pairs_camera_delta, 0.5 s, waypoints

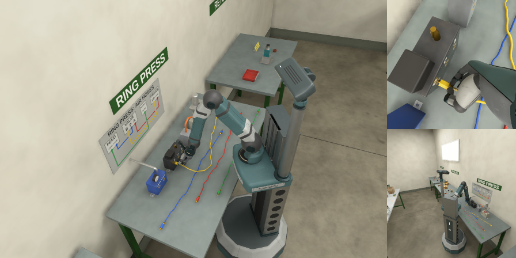R -91 234 1821, -59 78 21, 36 2 93, 0, tips 17 36 106, 19 56 109, 7 44 66. Base. Camera 1473, -7 -72 -70

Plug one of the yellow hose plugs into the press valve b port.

position x=-5 y=-3 z=+0 rotation rx=-0.1 ry=-0.1 rz=+0.0 grip=+1 thumb thumb_x=+4 thumb_y=+27 thumb_z=-20 index index_x=+6 index_y=-26 index_z=-21 middle middle_x=+0 middle_y=+1 middle_z=-3 | base forward=+0 left=+0 turn_left=+0.0
